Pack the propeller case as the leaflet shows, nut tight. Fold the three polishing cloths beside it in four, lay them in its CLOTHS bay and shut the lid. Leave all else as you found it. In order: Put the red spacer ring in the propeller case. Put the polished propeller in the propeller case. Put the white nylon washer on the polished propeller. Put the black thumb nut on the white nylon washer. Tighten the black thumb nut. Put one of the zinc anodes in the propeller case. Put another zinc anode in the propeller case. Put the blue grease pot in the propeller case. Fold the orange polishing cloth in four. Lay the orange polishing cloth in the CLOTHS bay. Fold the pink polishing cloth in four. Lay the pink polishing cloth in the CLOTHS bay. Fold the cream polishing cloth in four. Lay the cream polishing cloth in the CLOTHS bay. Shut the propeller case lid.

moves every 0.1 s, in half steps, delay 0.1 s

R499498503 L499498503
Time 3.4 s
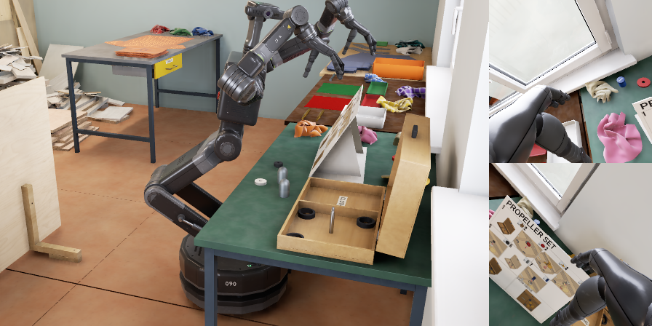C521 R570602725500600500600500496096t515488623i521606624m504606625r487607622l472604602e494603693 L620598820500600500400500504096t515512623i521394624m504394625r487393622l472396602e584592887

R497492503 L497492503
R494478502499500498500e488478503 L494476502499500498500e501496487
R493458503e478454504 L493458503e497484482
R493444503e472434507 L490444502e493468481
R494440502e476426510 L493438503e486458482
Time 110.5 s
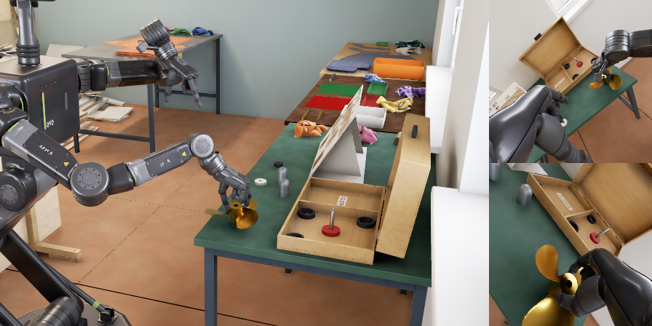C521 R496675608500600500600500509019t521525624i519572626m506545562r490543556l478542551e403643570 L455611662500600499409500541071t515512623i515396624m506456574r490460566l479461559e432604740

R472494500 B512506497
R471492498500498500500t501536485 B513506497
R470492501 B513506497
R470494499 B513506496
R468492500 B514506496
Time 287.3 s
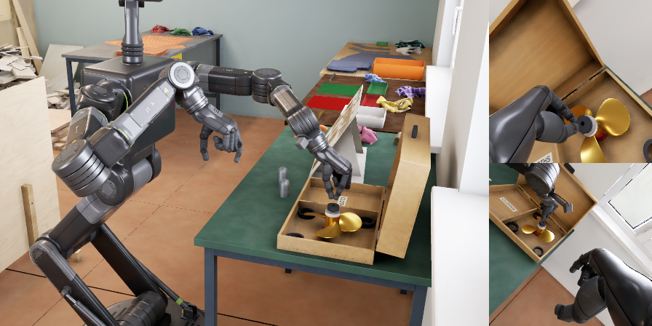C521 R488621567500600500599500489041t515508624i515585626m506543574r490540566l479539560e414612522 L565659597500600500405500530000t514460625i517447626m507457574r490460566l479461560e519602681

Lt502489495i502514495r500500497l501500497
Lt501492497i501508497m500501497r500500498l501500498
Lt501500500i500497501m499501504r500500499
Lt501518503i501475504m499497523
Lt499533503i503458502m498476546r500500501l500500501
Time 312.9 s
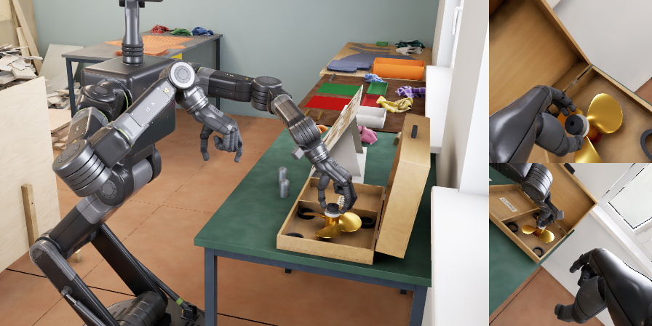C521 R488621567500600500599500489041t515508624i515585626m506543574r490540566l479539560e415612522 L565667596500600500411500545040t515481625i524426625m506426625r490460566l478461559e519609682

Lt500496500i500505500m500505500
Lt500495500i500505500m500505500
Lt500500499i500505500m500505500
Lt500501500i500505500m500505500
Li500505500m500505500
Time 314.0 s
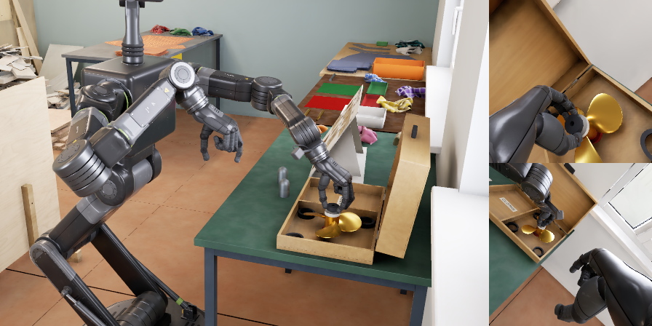C521 R488621567500600500599500489041t515508624i515585626m506543574r490540566l479539560e415612522 L565667596500600500411500545026t514478624i524436625m506436625r490460565l479461559e519609683

Lt505462485i496521492m499518491r500500497l501500498
Lt505464486i496520492m500517492l500500498
Lt505466487i498519493m502515493r500500497l500500498
Lt505466488l500500498
Lt505465487r500499497l500499498
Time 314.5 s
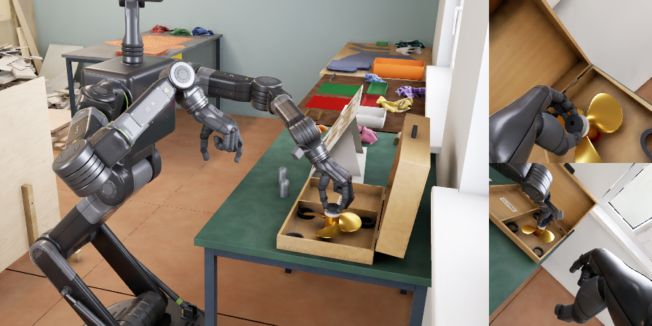C521 R488621567501600500599500489041t515508624i515585626m506543574r490540566l479539560e415612522 L565667596500600500411500545024t514477624i524436625m505438625r490460560l479460555e519609683

L498496501498502501500t505459483i495522491m499519491l500499498
L497496499498504501500t506455479i495524490m498520489r500499498l500499498
L497498499500508500500r500499498l500499498
L498496501500512500500t506459483i497522492m499519491
L498496501500512500500t506456479i494525489r500499499
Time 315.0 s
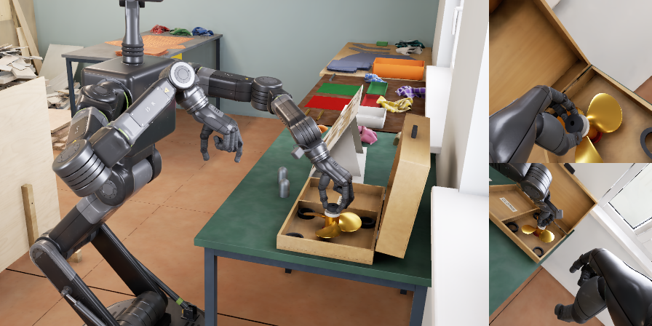C521 R488621567500600500599500489041t515508624i515585626m506543574r490540566l479539560e415612522 L565667596500600500412500547022t515476624i526437625m502441623r490459557l478459552e519609683

L499496498500512500500r499498499
L500498500500510500500
L498496501498508501500t504456480i503527489
hold
hold
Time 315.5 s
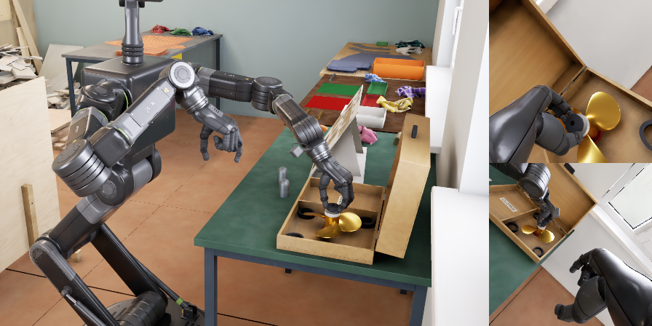C521 R488621567501600500599499489041t515508624i515585626m506543574r490540566l479539560e415612522 L565667596500600500416500555023t516476624i516435625m502441624r489457556l478458551e520610684

L498498501500502500500t502456480
L498498501499506498500
L498496501499508498500t501456480
L498496501500510500500
L498498501500510500500t499456479i503528488
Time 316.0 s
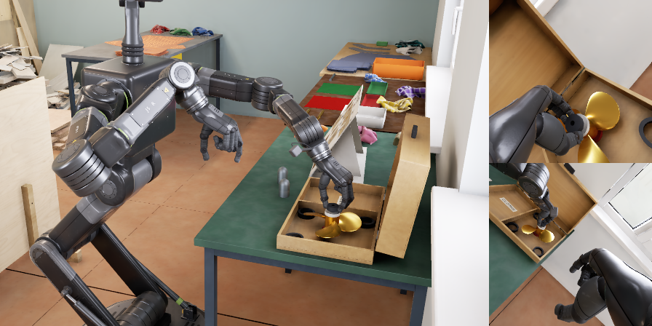C521 R488621567501600500599499489041t515508624i515585626m506543574r490540566l479539560e414612522 L565667596500600500419500558023t516476624i516435625m502442624r489457556l478458551e520610685

L498496501500510500500
L497496499500508500500
L497496497500508500500t499457480i495526489m503512494e499494498
hold
L497496497
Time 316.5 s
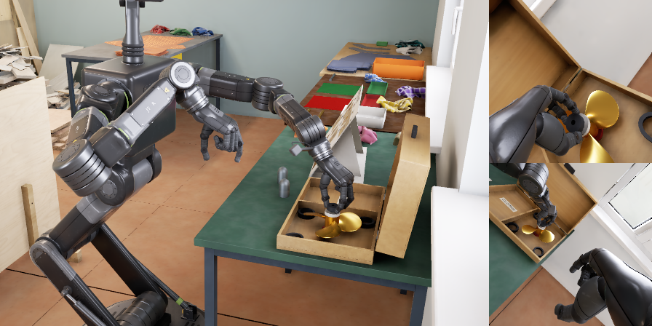C521 R488621567500600500599500489041t515508624i515585626m506543574r490540566l479539560e414612522 L566668596500600500422500563021t515476624i528437625m503443623r489457556l478458551e520610686

hold
hold
L494496496500506500500
L494496496500508500500
L496496495500512500500
L496496495497516499500
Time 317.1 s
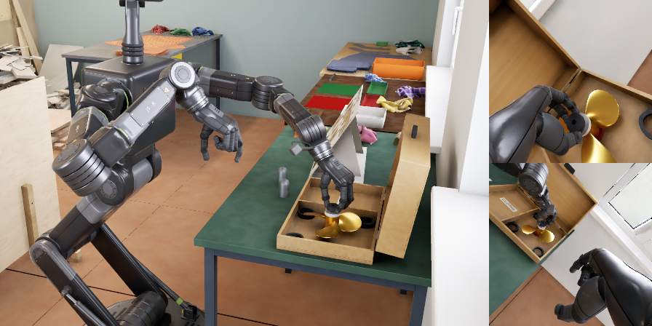C521 R488621567500600500599500489041t515508624i515585626m506543574r490540566l479539560e414612522 L566667596500600501424500565021t515476624i528436626m505442624r489457556l478458551e520610686

L496496495497516499500
L494496496500516500500i492527488m501512494
L491496495500512500500t508457480i491532486m500514494
L487496494500510500500t517473487i492527489m499516491
Lt514482492i492523491m498519490
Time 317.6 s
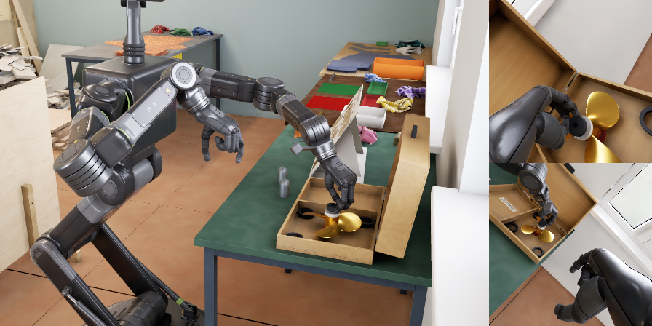C521 R488621567500600500599500489041t515508624i515585626m506543574r490540566l479539560e414612522 L567668595501600500431501572000t504448614i525444624m507444624r489457556l478458551e520610687

Lt514483491i495520491m498522488
Lt513482490i496520491m498523488
Lt513481489i495521490m497524487
Lt513480489i495521490m497524487
L495498509t513479488i495522489m497525486
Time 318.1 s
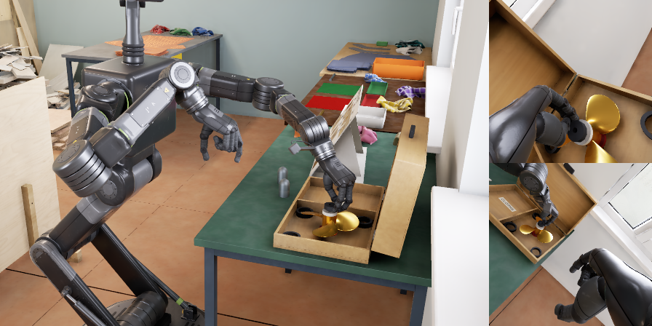C521 R488621567501600500599499489041t515508624i515585626m506543574r490540566l479539560e414612522 L566667594501600499432501573000t506447616i522448624m507444626r489457556l478458551e520610687

L495496509t512481490i496520490m497524487
L493488509t509498500i498504497m498509494r500501502l501501502
L493480509t504526508i502482502m499486499r501502506l501501503
L495468510t505543508i502469501m500476499r501504508l500501505
L495462509t507547507m500479499r500502508l500501504
L495468510501502502500t507539502i499480499m500483500
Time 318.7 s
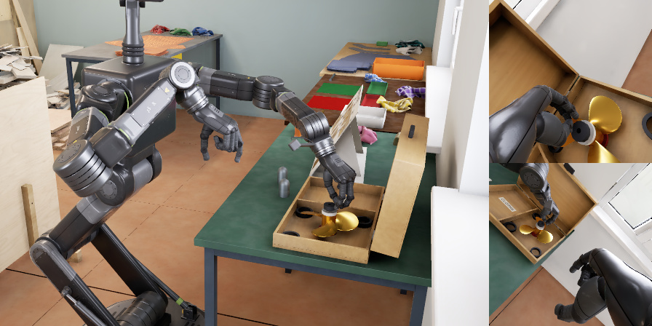C521 R488621567501600500599499489041t515508624i515585626m506543574r490540566l479539560e415612522 L566664595501600499432501573011t510461622i524435626m507433626r490459561l478459554e520609688

L496466512t504513499r500500502l500500502
L493470520501502502500t501501500r500500501l500500502
L488472524500502500500t499495500i500499500
L488472529500504500500e506480532
L488472529l501500501
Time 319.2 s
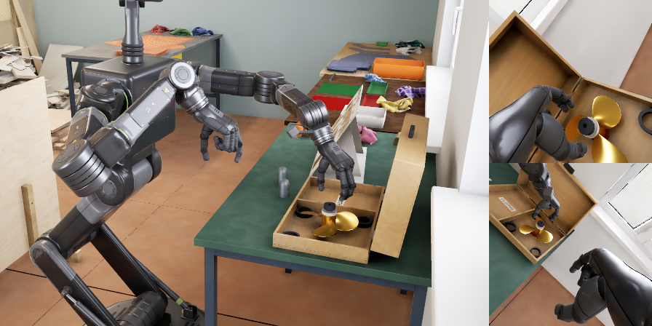C521 R488621567500600500599500489041t515508624i515585626m506543574r490540566l479539560e414612522 L564657599500600500433500574062t515493624i524415625m507416626r490460566l478460558e522605692

L489472528500504500500
L487476527501504502500
L489472526501504502500l500501501
L489472526
L487472527500504500500
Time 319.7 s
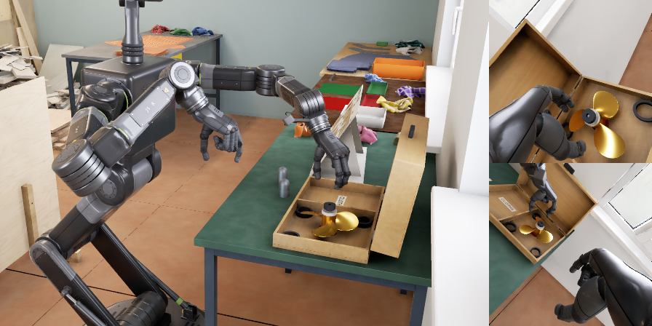C521 R488621567500600500599500489041t515508624i515585626m506543574r490540566l479539560e414612522 L561650605500600500436500577060t515491624i524415625m507416626r490460566l479460559e523602699

L487474527
L489476526500504500500
L492478523501502502500
L494484517501502502500
L494488511
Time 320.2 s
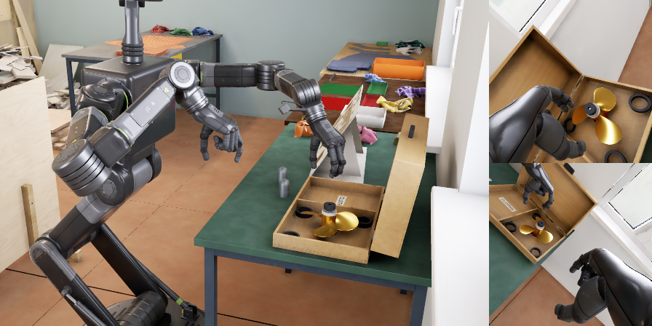C521 R488621567500600500599500489041t515508624i515585626m506543574r490540566l479539560e414612522 L559645611500600500438499578060t515491624i524415625m507416626r490460566l478461560e523599706

L494494507
hold
hold
L492500523500502500500t500498500i500501500m500501500
L482502546500504500500t500496500i500502500m500502499
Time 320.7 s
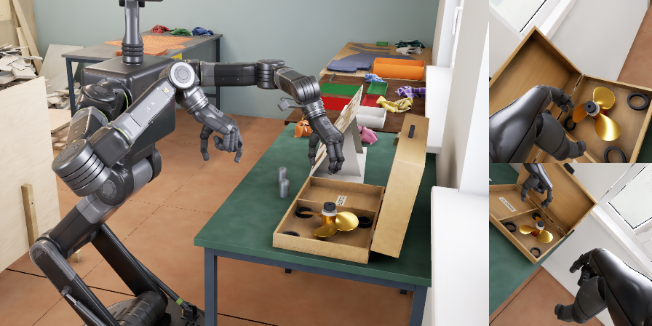C521 R488621567500600500599500489041t515508624i515585626m506543574r490540566l479539560e414612522 L558643612499600501438499579060t515491624i524415625m507416626r490460566l478461560e523598707

L470504572500508500500t500488500i500506500m500506499r500499498l500500498
L464506587498510501500t500497500i500502500m500502500r500499500l501500500e487500593
L460508595500510500500t500502500m500499500
L460508595500508500500i500498500r500500501l500500501
L458508594500510500500
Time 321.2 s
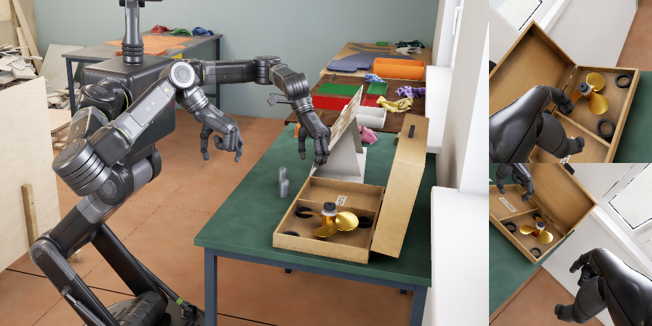C521 R488621567501600500599499489041t515508624i515585626m506543574r490540566l479539560e414612522 L551645629500600500443500582051t515485624i524419625m507419625r490460566l479461559e521599726

L459508593500510500500
L459510592500510500500
L462514588501508502500
L465526580501508502500
L471538569500506500500
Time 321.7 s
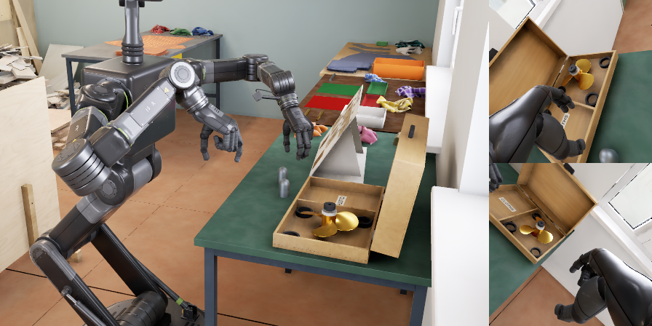C521 R488621567500600500599500489041t515508624i515585626m506543574r490540566l479539560e414612522 L540648654500600500450500587056t515489624i524418625m507417625r490460566l478461559e511602749

L478552554500504500500
L485558538
L491554525501502502500
L493542516e491506510
L497522508
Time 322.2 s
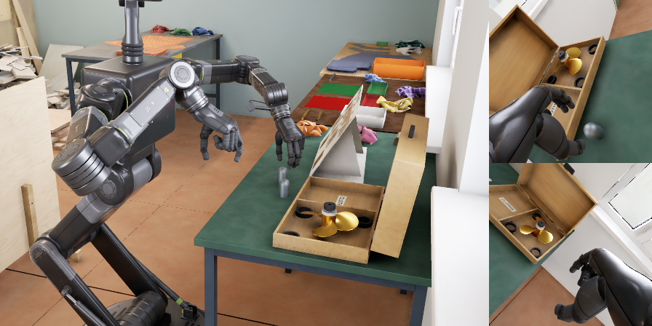C521 R488621567500600500599500489041t515508624i515585626m506543574r490540566l479539560e414612522 L536661665500600500453500588056t515489624i524418625m507417625r490460566l478461559e503606761

hold
hold
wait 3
L501500497
hold
hold
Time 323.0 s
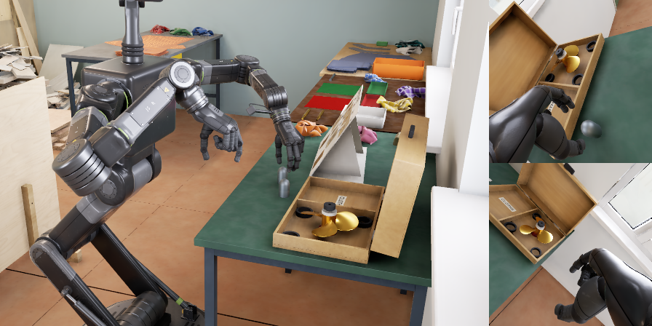C521 R488621567501600500599499489041t515508624i515585626m506543574r490540566l479539560e415612522 L536663665500600500453500588056t515489624i524418625m507417625r490460566l478461559e502606761

hold
L498508501
L497520499
L497534499
L500540500
L500544500
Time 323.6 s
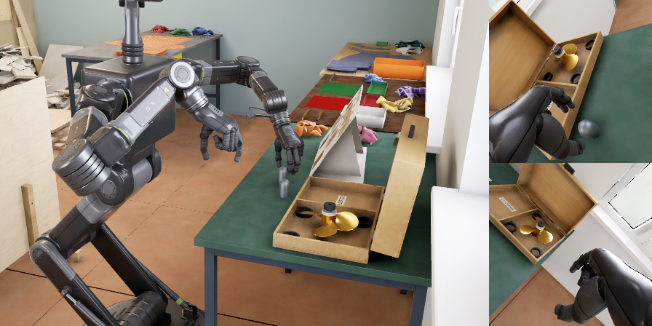C521 R488621567501600500599499489041t515508624i515585626m506543574r490540566l479539560e415612522 L536667665500600500453500588056t515489624i524418625m507417625r490460566l478461559e503608760

L500546500
L498542501
L498536501
L500528500499498498500
L500522500
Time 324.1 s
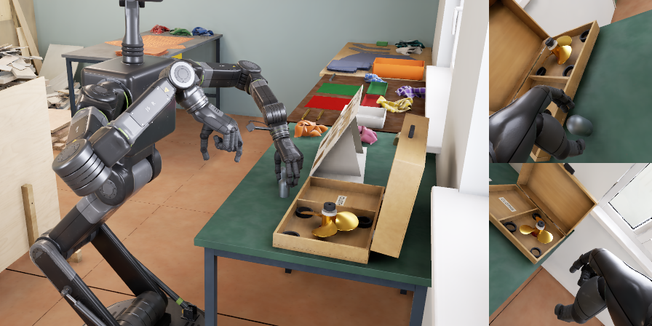C521 R488621567500600500599500489041t515508624i515585626m506543574r490540566l479539560e415612522 L536678665500600500453500588056t515489624i524418625m507417625r490460566l478461559e503612759

hold
L498502501
hold
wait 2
Lt500494500i500505500m500505500
hold
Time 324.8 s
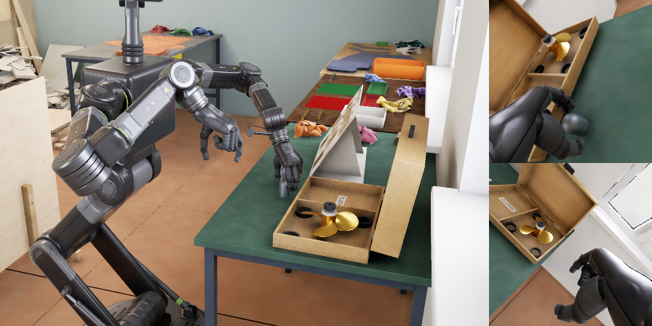C521 R488621567501600500599499489041t515508624i515585626m506543574r490540566l479539560e415612522 L536681664500600500452500588056t515489624i524418625m507417625r490460566l478461559e503613759

Li500505500
Lt500496500i500505500m500504500
Lt500496500i500505500m500504500
Li500505500m500504500
Lt500497500i500505500m500504500
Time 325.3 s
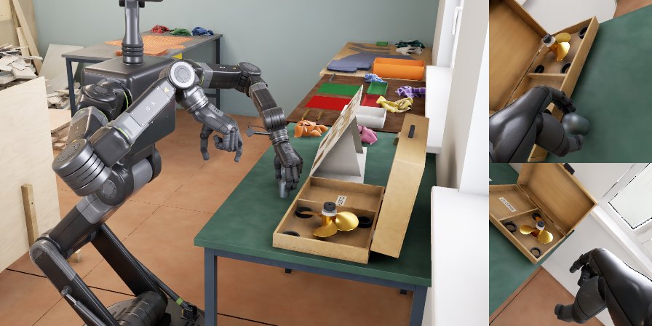C521 R488621567500600500599499489041t515508624i515585626m506543574r490540566l479539560e415612522 L536681664500600500452500588040t515481624i524426625m507425625r490460566l478461559e503613759

Lt500497500i500505500m500504500
Lt500496500i500505500m500504500
Lt500496500i500505500m500504500
Lt500501500i500501500m500504500
Lm500504500
Lt500496499i499503499m500501499
Lt501488498i499507499m500504499r500500498l501500498
Lt501485497i499508498m499505498r500500497
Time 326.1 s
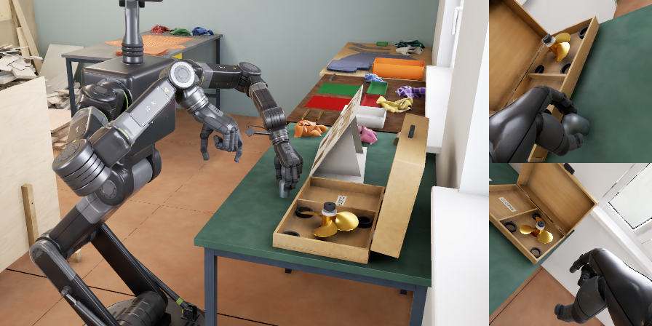C521 R488621567500600500599500489041t515508624i515585626m506543574r490540566l479539560e414612522 L536681664500600500452500588031t515479624i524432625m507431625r490460566l478461559e503613759

Ll501499497
Li499508498m500506498r500500497
Lt501487497m500506498r500500497l501500498
Lt501486497l500500498
Lr500500497l500500498
Lt500485497l500500498
L500496500i499509498m500506498r500499497l500499498
L500480500l500499498
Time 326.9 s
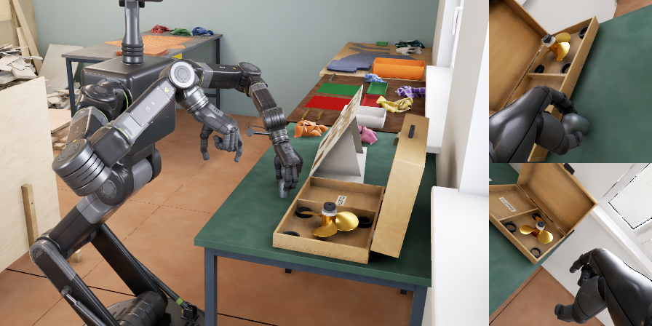C521 R488621567500600500599499489041t515508624i515585626m506543574r490540566l479539560e415612522 L536681664500600500452500588029t515477624i524433625m506432625r490460560l479460554e503613759

L500460500t501484497m500507498r500499498l500499498
L499436498500502500500t502483496
L498422494t502481495i498510497m500508497r499499499l500499499e503468501
L497424482r499499499l500499499e510472492
L496436467t502482495e519476482
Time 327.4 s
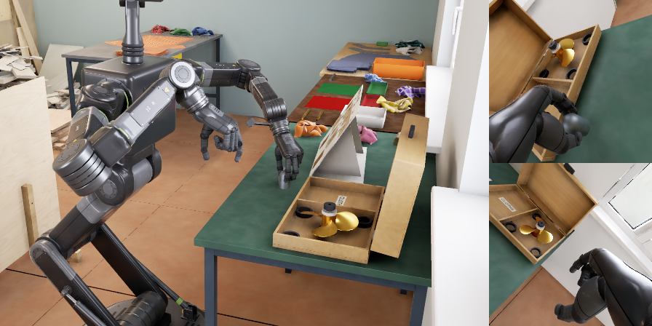C521 R488621567500600500599500489041t515508624i515585626m506543574r490540566l479539560e415612522 L536671664500600500453500588029t514476624i524433626m506432625r490459557l478459552e503609760

L493458449r500499499
L491470435
L490480425
L490484420
L488486416
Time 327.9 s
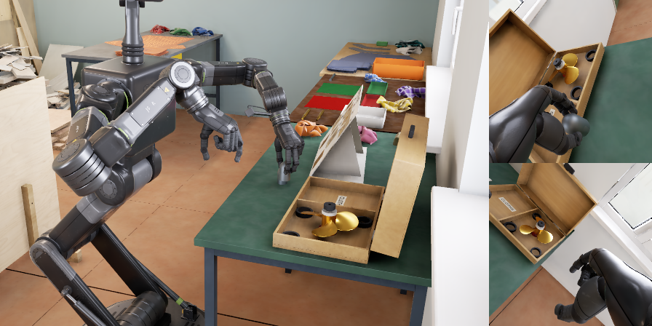C521 R488621567500600500599500489041t515508624i515585626m506543574r490540566l479539560e415612522 L534661651500600500453500588028t514476624i524433626m506432625r490458556l478458551e511607750

L489486418
L488486416e533496420
L489488418e529494420
L491490418e524496420
L496492418e519502417
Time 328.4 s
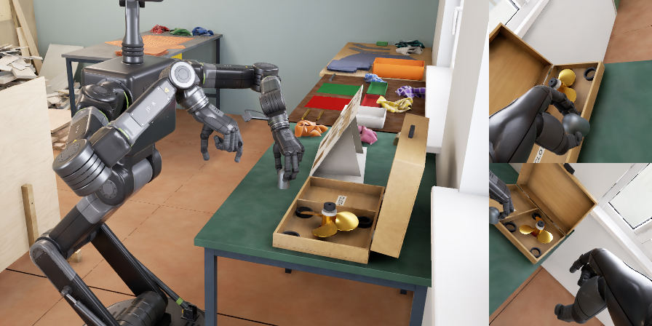C521 R488621567500600500599500489041t515508624i515585626m506543574r490540566l479539560e415612522 L532659630500600500453500588028t514476624i524433626m506432625r490458556l478458551e520607730

L500492418e514500417
L503494419e511500418
L504494419e506500418
L507494420e502502418
L507494420e497500417
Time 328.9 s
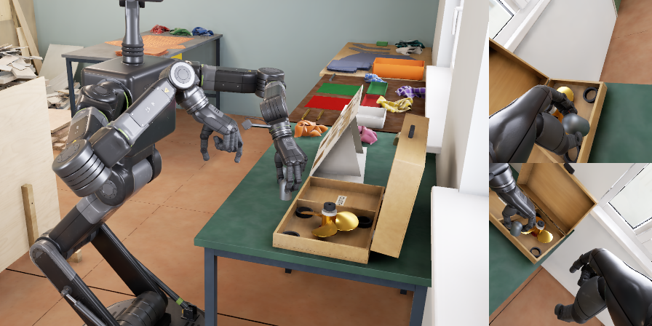C521 R488621567500600500599500489041t515508624i515585626m506543574r490540566l479539560e414612522 L532659609500600501453499588028t514476624i524433626m506432625r490458556l478458551e523607709

L505500421e494502419
L506504427t503482495r500499500e490504425
L505510436e487512434
L503522454e487516451
L502534471e490520465
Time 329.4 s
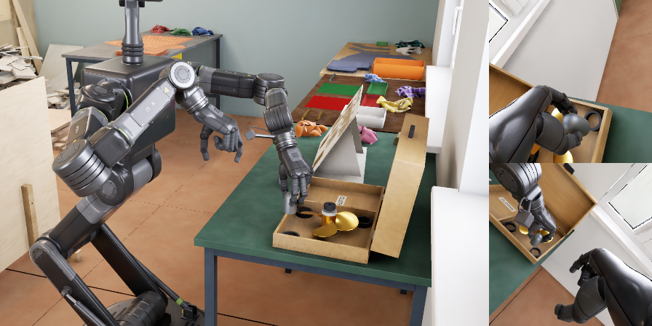C521 R488621567501600500599499489041t515508624i515585626m506543574r490540566l479539560e415612522 L534660589500600501453499588028t515476624i524433626m506432625r490457556l478458551e521608690

L501534487e493518481
L500526496e496516489
L498512501e498508494
L499504503
hold
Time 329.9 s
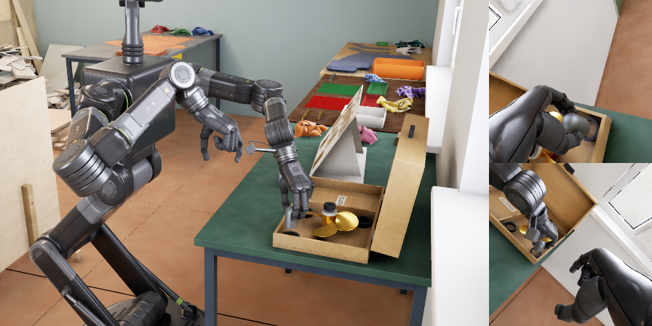C521 R488621567500600500599500489041t515508624i515585626m506543574r490540566l479539560e415612522 L535668585500600501453499588028t515476624i524433626m506432625r490457556l478458551e519612685

hold
hold
hold
hold
L498494505
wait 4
L499496503
L499500503
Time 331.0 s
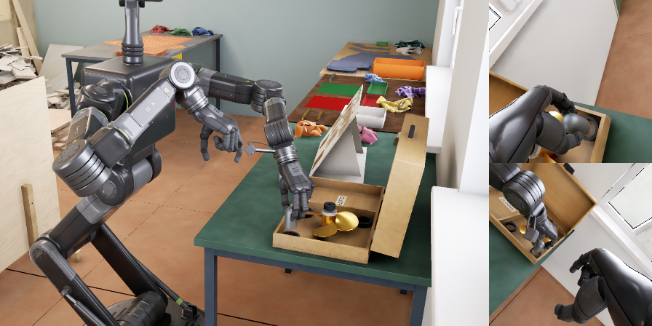C521 R488621567500600500599500489041t515508624i515585626m506543574r490540566l479539560e415612522 L535668585500600500453500588028t515476624i524433626m506432625r490457556l478458551e520612685

L499502503
L499504503
L501506502
L501506502
L499506503
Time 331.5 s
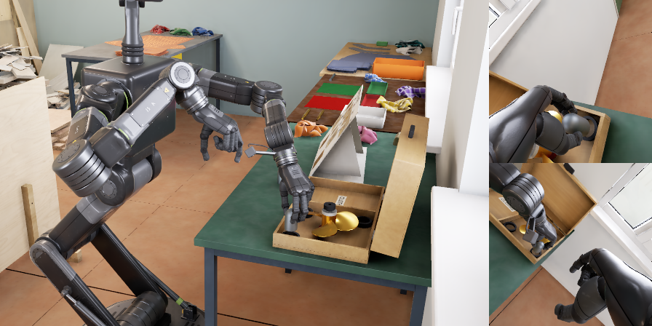C521 R488621567500600500599500489041t515508624i515585626m506543574r490540566l479539560e415612522 L535670585500600500453500588028t515476624i524433626m506432625r490457556l478458551e519613685

L499504503
L497506503
L499506503i498511497m500507498
L498506501
L498506501
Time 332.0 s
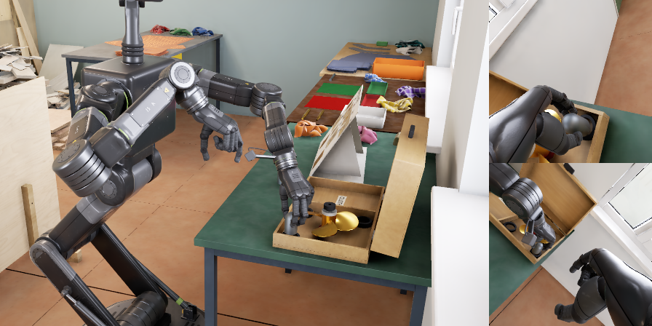C521 R488621567500600500599500489041t515508624i515585626m506543574r490540566l479539560e415612522 L535673585500600500453500588029t515476624i524433626m506432625r490457556l478458551e519615685

L499504503
L499506503
L499504503
L499506503
L499506503
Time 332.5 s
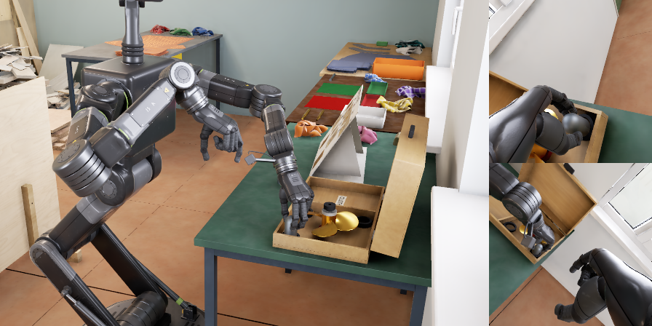C521 R488621567500600500599500489041t515508624i515585626m506543574r490540566l479539560e415612522 L535675585500600500453500588029t515476624i524433626m506432625r490457556l478458551e519616685

L499506503
L497506503
L499506503
L499504503
L499502503
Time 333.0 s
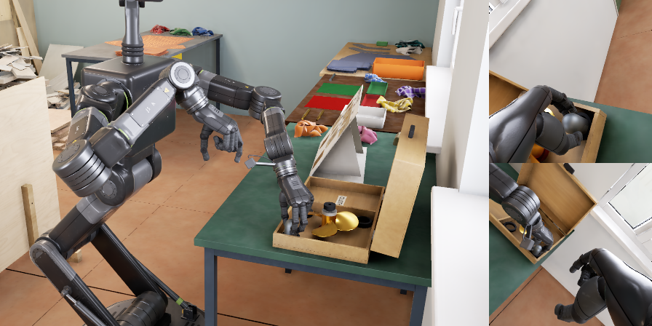C521 R488621567500600500599500489041t515508624i515585626m506543574r490540566l479539560e415612522 L535678585500600500453500588029t515476624i524433626m506432625r490457556l478458551e518618685

L499502503
L499502503
L499496503t501482495
hold
hold
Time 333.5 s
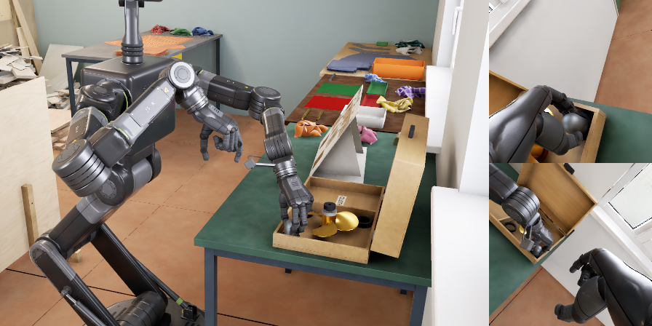C521 R488621567500600500599500489041t515508624i515585626m506543574r490540566l479539560e415612522 L535678585500600500453500588028t515476624i524433626m506432625r490457556l478458551e518619685

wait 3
Lt501483496
L499498503t500492498i499505498m500503499
Lt500501500i500499500m500499500
hold
Lt500501500i500498500m500498500
Lt500502500i500498500m500498500
Lt500503500i500497500m500497500
Lt500505500i500493500m500495500r500500503l500500502
Lt500503500i500494500r500502506l501502505
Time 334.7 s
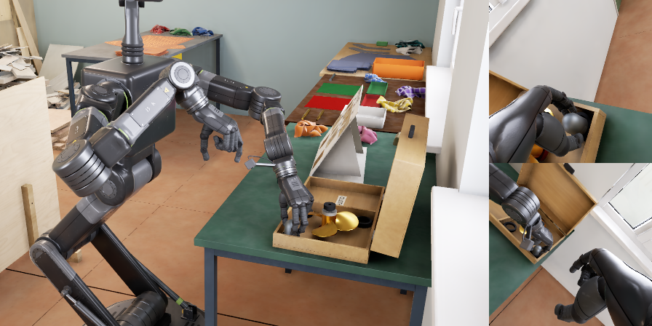C521 R488621567500600500599500489041t515508624i515585626m506543574r490540566l479539560e415612522 L535678585500600500453500588036t515480624i524429626m506428625r490457556l478458551e518619685

Lm500497500r500502504l500502503
Lr500502506l501502505
Ll500500503
Lr500501504
Li500497500r500500502l500500502
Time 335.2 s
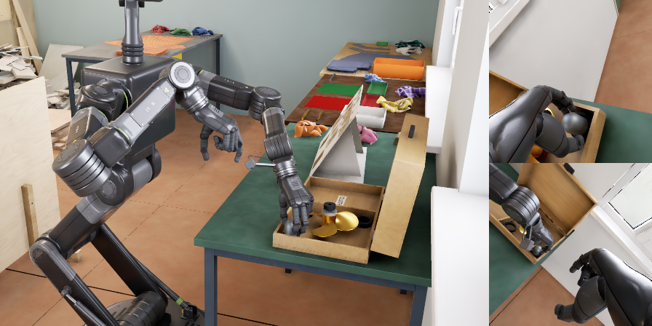C521 R488621567500600500599500489041t515508624i515585626m506543574r490540566l479539560e415612522 L535678585500600500453500588042t515483624i524426625m506425625r490459564l478460557e518619685

Ll501501502
Lr500500501l500500501
L499494503l500501501
L499478503i501497500
L499456503
L500436506i500501500
L500430515
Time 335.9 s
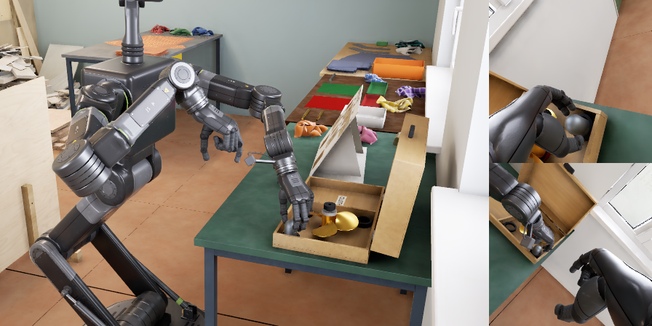C521 R488621567500600500599500489041t515508624i515585626m506543574r490540566l479539560e415612522 L535674585500600500453500588044t515483624i524422625m506424625r490460566l478461560e519617685

L500436532
L500452549t500503500i500497500m500496500
L501470568t500506500i500494500m500493500e514478563
L500482582
L499488589
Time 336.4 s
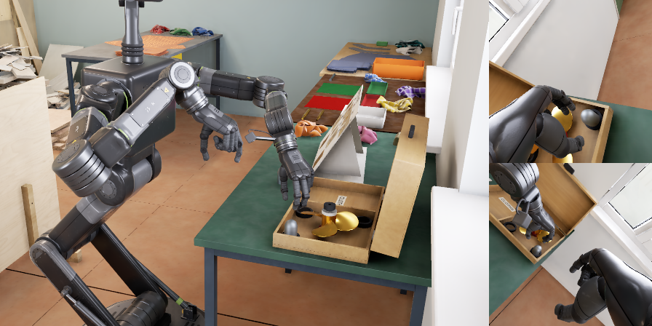C521 R488621567501600500599500489041t515508624i515585626m506543574r490540566l479539560e415612522 L535661593500600500453500588048t515485624i524421625m506421625r490460566l478461560e522610694

L499488589
L500488588
L500488588
L499490589e490490584
L499490589e486488583
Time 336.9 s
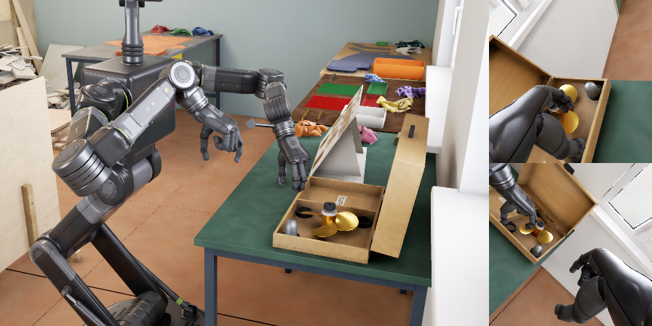C521 R488621567500600500599500489041t515508624i515585626m506543574r490540566l479539560e414612522 L535658615501600500453500588055t515488624i524418625m506418625r490460566l478461560e522609716

L500490588e481488583
L501490590
L501492590
L500494588
L500498586
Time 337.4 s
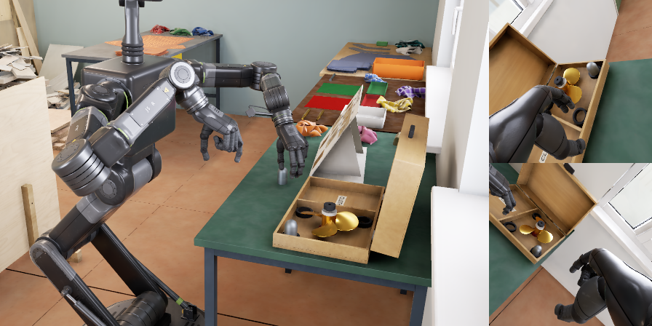C521 R488621567500600500599500489041t515508624i515585626m506543574r490540566l479539560e414612522 L536656637501600500453500588055t515488624i524418625m506418625r490460566l478461560e517606737

L500500588
L500500588
L501500590
L502500587
L502502587
